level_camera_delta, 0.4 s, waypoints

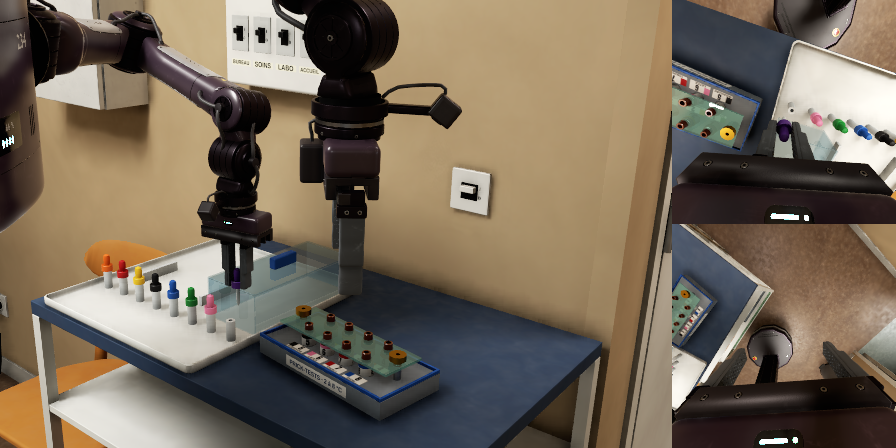R 15 264 700, 0 100 0, 5 0 -100, 110. L -155 499 1208, 0 100 0, -89 0 46, 20. Base. Camera 620, 1 31 95, 100 -2 0

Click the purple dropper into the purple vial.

R502501499500500500500 L624470449500448500480 B500500500
